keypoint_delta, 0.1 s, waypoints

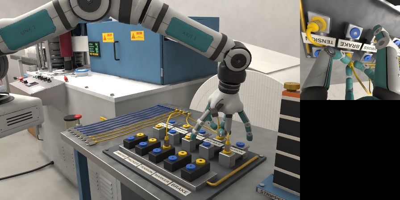R 212 315 765, -8 97 24, -3 -24 97, 15, tips 0 -14 129, 89 -29 145, 11 12 132, -12 12 132, -89 -29 145. Base. Camera 1189, -1 26 97, 100 3 0

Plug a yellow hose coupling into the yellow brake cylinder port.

R499496506505502482505504492t500497502i513496492m500502500r501502500l487496493 B500499500
